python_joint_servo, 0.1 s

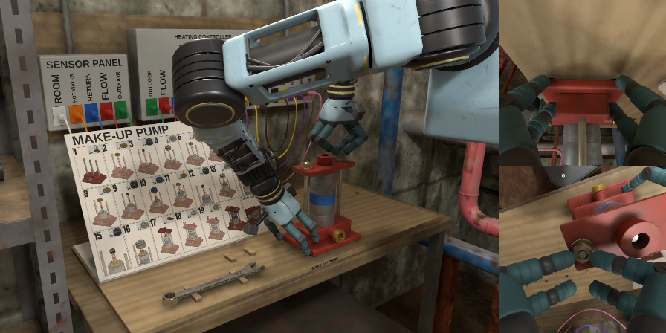R joints 89 44 -100 121 -97 81 -162, 381 -116 201, 0 0 -100, 50 86 0, 13, tips 19 -15 109, 19 15 109, -19 14 109, -19 -15 109. L joints 75 31 -118 92 -73 32 30, 394 15 43, -12 -53 -84, 97 -23 0, 73, tips 19 45 131, 19 -45 131, -19 -38 132, -19 37 132. Torso joints 795. Base. Camera -110 757 464, 63 -73 -28, -76 -65 0
right.servo_j([1.547, 0.760, -1.746, 2.113, -1.688, 1.412, -2.821])
right.gripper.move(0.013)
right.move_thumb(0.019, -0.015, 0.109)
right.move_index(0.019, 0.015, 0.109)
right.move_middle(-0.019, 0.014, 0.109)
right.move_ring(-0.019, -0.015, 0.109)
left.servo_j([1.306, 0.536, -2.053, 1.599, -1.268, 0.563, 0.532])
left.gripper.move(0.073)
left.move_thumb(0.019, 0.045, 0.131)
left.move_index(0.019, -0.045, 0.131)
left.move_middle(-0.019, -0.038, 0.132)
left.move_ring(-0.019, 0.037, 0.132)
torso.move(0.795)
base.move(0.000, 0.000, 0.000)

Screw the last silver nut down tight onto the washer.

right.servo_j([1.545, 0.763, -1.747, 2.115, -1.689, 1.412, -2.813])
right.gripper.move(0.003)
right.move_thumb(0.019, -0.010, 0.109)
right.move_index(0.019, 0.010, 0.109)
right.move_middle(-0.019, 0.009, 0.110)
right.move_ring(-0.019, -0.010, 0.109)
left.servo_j([1.305, 0.533, -2.054, 1.597, -1.268, 0.563, 0.534])
left.move_middle(-0.019, -0.019, 0.130)
left.move_ring(-0.019, 0.018, 0.130)
